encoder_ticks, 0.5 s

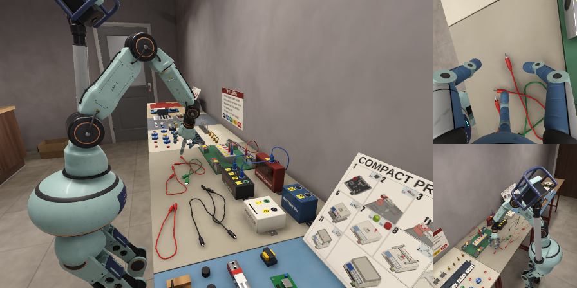R joints -20 28 112 37 43 35, 366 260 81, -19 41 -89, 66 -61 -43, 79, tips 0 -54 147, 38 22 147, -39 22 147. Torso joints 287. Base. Camera 236 -915 499, 25 91 -33, 96 -27 -1
1819,2361,3325,2474,2534,2446,79,0,-54,147,38,22,147,-39,22,147,287,0,0,2048

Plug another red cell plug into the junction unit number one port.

1920,2385,3414,2776,2554,2384,40,0,-33,147,22,13,147,-22,13,147,287,0,0,2048
